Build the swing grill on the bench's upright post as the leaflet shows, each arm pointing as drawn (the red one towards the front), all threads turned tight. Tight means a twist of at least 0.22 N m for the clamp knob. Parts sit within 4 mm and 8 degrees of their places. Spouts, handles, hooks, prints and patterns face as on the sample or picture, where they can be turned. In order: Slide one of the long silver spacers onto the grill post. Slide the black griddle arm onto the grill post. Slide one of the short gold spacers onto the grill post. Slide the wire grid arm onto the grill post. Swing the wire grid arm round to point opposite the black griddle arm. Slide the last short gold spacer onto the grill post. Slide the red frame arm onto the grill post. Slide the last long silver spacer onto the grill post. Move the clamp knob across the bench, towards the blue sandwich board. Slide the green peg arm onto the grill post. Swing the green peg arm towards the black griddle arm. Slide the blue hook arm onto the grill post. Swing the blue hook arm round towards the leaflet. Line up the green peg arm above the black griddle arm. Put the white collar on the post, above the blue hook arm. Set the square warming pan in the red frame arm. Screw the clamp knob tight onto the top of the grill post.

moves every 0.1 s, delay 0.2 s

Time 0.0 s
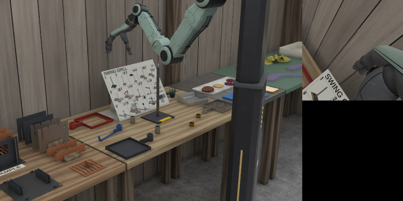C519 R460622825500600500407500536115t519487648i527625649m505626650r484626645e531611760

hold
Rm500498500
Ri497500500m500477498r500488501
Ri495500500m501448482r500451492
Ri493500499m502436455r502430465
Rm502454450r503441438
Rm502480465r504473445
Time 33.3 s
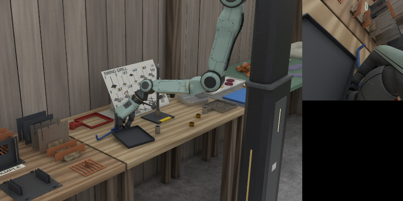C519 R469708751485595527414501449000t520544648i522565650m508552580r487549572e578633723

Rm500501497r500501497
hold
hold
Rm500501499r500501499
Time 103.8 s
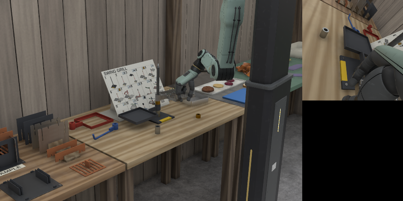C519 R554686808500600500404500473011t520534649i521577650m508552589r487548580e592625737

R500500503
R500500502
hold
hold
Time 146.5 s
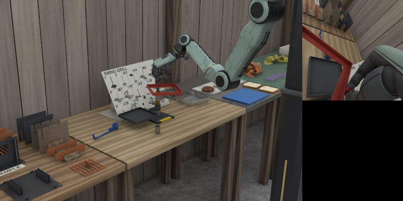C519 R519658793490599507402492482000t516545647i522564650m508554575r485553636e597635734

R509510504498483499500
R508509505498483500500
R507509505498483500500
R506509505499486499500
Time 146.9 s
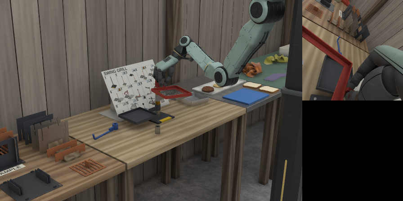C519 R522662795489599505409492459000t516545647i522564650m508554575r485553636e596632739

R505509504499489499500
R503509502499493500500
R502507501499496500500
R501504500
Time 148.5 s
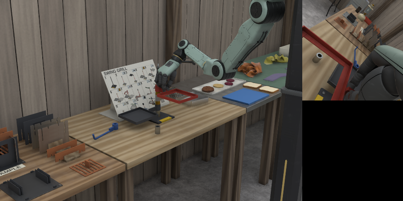C519 R525669797486599502426491434000t516545647i522564650m508554575r485553636e594627746

Rt502509497i502490496r500501500
R500500500t500499500i500501500r500500501
R500496500r500500501
R499491501t501500500
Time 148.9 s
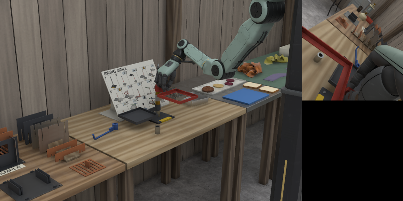C519 R525669797487599503426492434000t516544648i523565650m508554575r485553635e594627746

R499485500499501499500t501500500i500500499
R498481497500504499500t501498500i499504500m500499503r503490480
R497483493499507499500t502494500i499509500m500499505r503488465
R495487488498511498500t502491501i498511501m500499510r502494459
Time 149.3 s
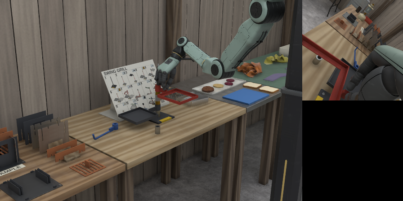C519 R525664797489599502425493435000t517542648i522566650m508554575r485552636e593626747

R494490484498514498500t502489501i498512500r500501472
R494494482498516498500t501489501i498511500m500500504r499504483
R494497482497517498500t501488500i499511500m500500503r499504489
R494499482497518498500t500488500i499511500m500500503
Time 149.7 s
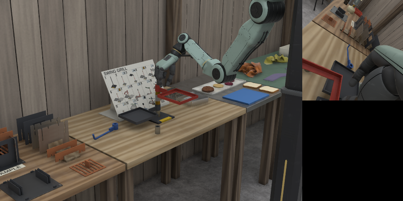C519 R523659791492600501414493450014t519532649i520579650m508552585r488544590e594630742

R494499482497518499500t500489500i500511500r500502496
R494500482497517499500t500493500m500500502r500502498
R494501482497517499500
R494503482497517499500
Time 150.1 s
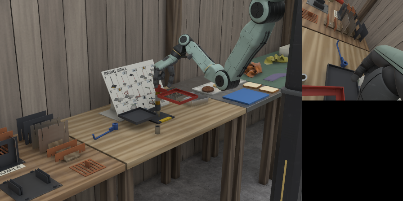C519 R520658782495600498402494479037t519517649i520594650m508552588r487548581e598637730

R495504483497517499500
R495504483497518500500
R495505483497518500500
R495506484497517500500
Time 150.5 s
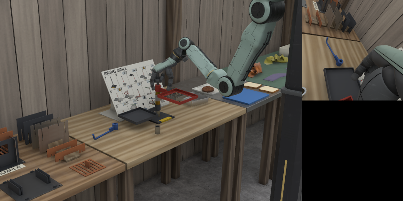C519 R517660774495600495400495507038t519516649i520595650m508552589r487549580e601641721

R495507484497517500500
R496508484496518501500
R496508485497517501500
R497509485497517501500
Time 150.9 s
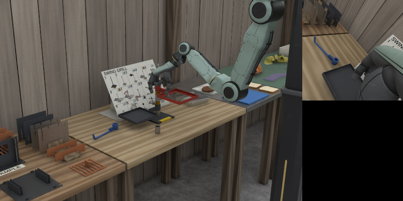C519 R515663767493599491406496534038t519516649i520595650m508552589r487549580e604645712

R497510485497518501500
R497511485497518502500
R497511485497517502500
R497512486497517502500
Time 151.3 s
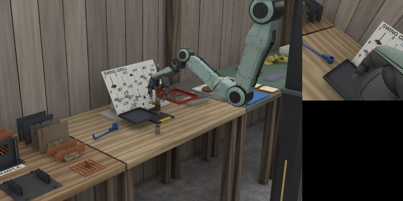C519 R514667761489599489417497555038t519516649i520595650m508552589r487549580e608646706

R497512487497518502500
R498513488498518502500
R499514487498517502500
R499514488498517503500
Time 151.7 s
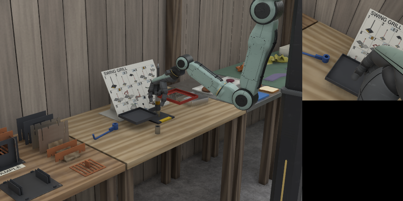C519 R512673755482598489438497578038t519516649i520595650m508552589r487549580e614648698

R499514489498518503500
R500513489498518503500
R501514490498517503500
R501515491498517503500
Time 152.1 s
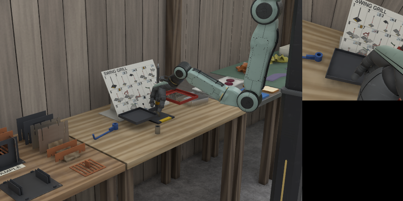C519 R511679750475596492461497592038t519516649i520595650m508552589r487549580e617649694

R501514492499518504500
R502514492499518504500
R504514493499517504500
R505514495499517503500
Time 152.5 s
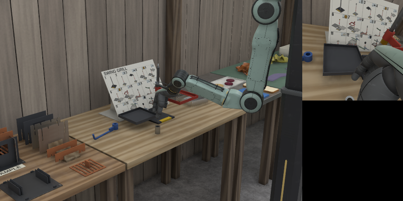C519 R512685746468595498488498599038t519516649i520595650m508552589r487549580e619649693

R505514497499518503500
R506513499500518504500
R508512500500518504500
R509510502500517504500
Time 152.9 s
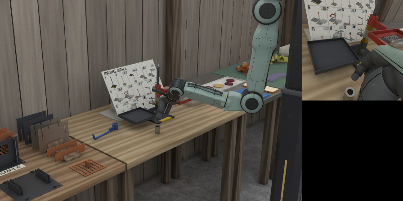C519 R514691745464593506512499599038t519516649i520595650m508552589r487549580e618649692

R510508504501517504500
R511506506501516504500
R510504506500513503500
R507502505500509502500
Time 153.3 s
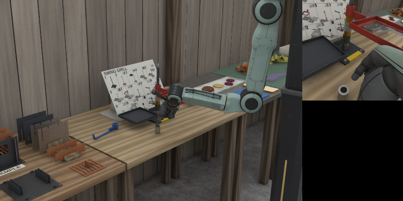C519 R518695747460590518541499591038t519516649i520595650m508552589r487549580e617649692

R505501504501505501500
R503501502500502500500
R501501501500501500500
R500500500
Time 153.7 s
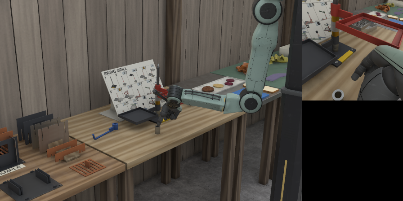C519 R521696749460589522549500587038t519516649i520595650m508552589r487549580e617649692

hold
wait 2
R499502501t500505500i500496500
R497504501t500506500i500495500
R496507502t500506500i500495500
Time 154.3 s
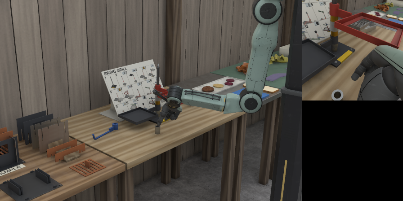C519 R521696749460589523549500587038t519516649i520595650m508552589r487549580e617649692

R495510503t500504500i500495500
R494512503t500504500i500495500
R493513503i500495500
R493513504t500504500i500494500
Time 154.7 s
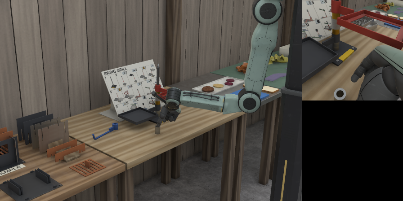C519 R519699750460589523549500587029t519523649i520590650m508552589r487549580e615648693

R495512503t500504500i500494500
R496509502t500504500i500494500
R497507502t500504500i500494500
R497505502t500505500i501494500
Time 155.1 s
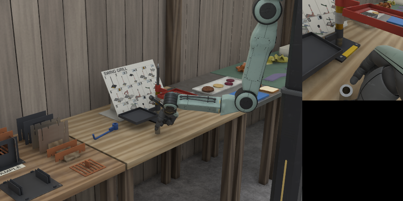C519 R516705751460589523549500587020t519528649i520582650m508552589r487549580e611648693

Rt500505500i501494500
R500501500t500505500i501494500
Rt500505500i500499500
Rt500503499i500496499r500500499
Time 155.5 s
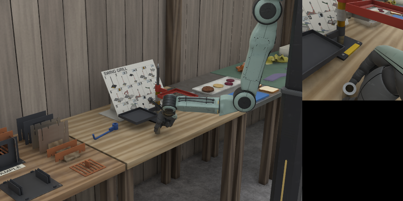C519 R515707752460589523549500587012t519533649i521576651m508552589r487549580e610648694

Rt500508498i501491497m500500497r500500497
Rt501512496i502486495m500500496r500500496
hold
Rt501513497i502486496m500500496r500500497
Ri502487497m500500496r500500497
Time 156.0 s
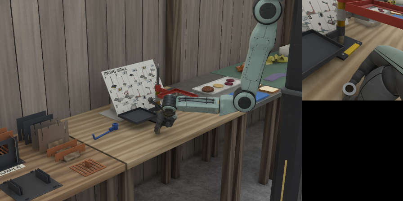C519 R515707752460589523549500587010t519534649i521574650m508553587r487549577e610648694

Rm500500496r500500497
R499498500i502487496m500500496r500500497
R499494500m500500496r500501497
R496486500500499501500
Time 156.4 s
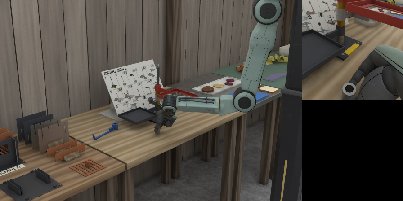C519 R515707752460589523549500587010t519534649i521573650m508553582r487549573e610648694

R493477499500497501500m500500497r500501497
R490465500500495500500
R488457502500493499500m500501498r499501498
R489452506500492499500
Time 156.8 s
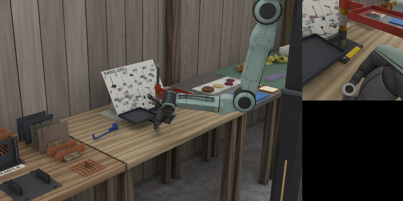C519 R513701752459588522547500588010t519534649i521573650m508553578r487550570e610648694

R492450511501491500500r500502499
R496449516501490500500
R501450521500490500500
R505451524500489500500
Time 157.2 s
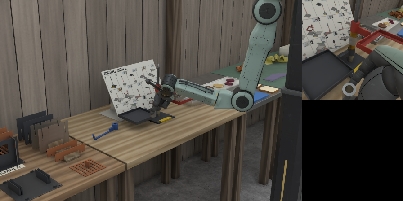C519 R509678755457589516534499594011t519534649i521573650m508554576r486552568e608647695

R508453527500489500500
R511455530500489500500
R512457532500489501500
R513459533500489501500
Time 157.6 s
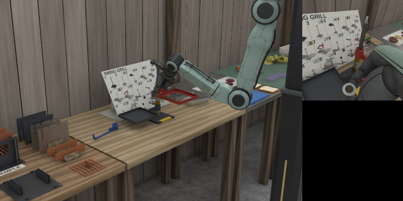C519 R511656766455589508518500598011t519534649i521573650m508554576r487552568e605646700

R514460535501489500500
R514463538501489500500t503514496
R513465540500489500500
R512468542500489500500
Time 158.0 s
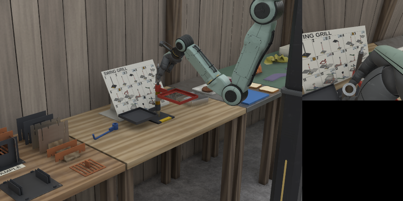C519 R518638781454589500501500600011t519534649i521573650m508554576r487552568e600643712

R509472544500488500500
R505478542500489501500
R502484537500491501500
R500491526501494501500
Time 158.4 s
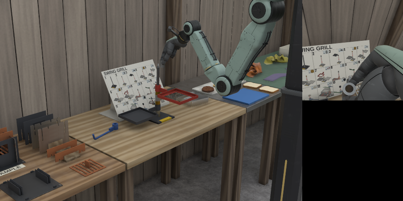C519 R522626797455589493484500599010t520534648i521573650m508554576r487552568e596638726

R499496516501496500500
R499498507
hold
hold
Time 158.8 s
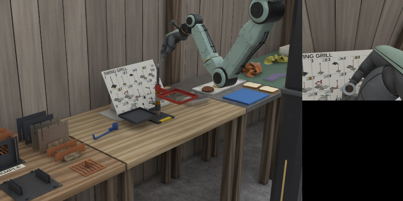C519 R523622809455588487473500596010t520534648i521573650m508554576r487552568e595633737

hold
hold
R499500499
R499501499
hold
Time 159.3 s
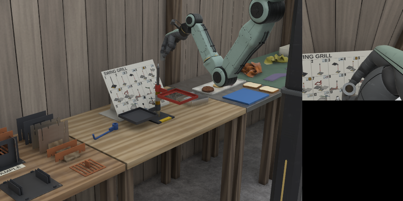C519 R523621810455589488473500596010t520534648i521573650m508554576r487552568e595632737

hold
hold
R498500499
R495500498
R492502498499499500500
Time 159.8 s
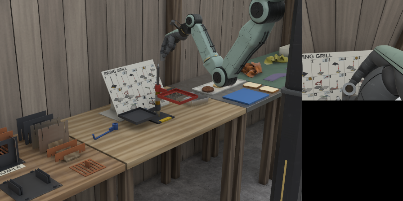C519 R522622809455589488473500596010t520534648i521573650m508554576r487552568e594633737

R490504498
R490507498
R492510497500500501500
R495513498
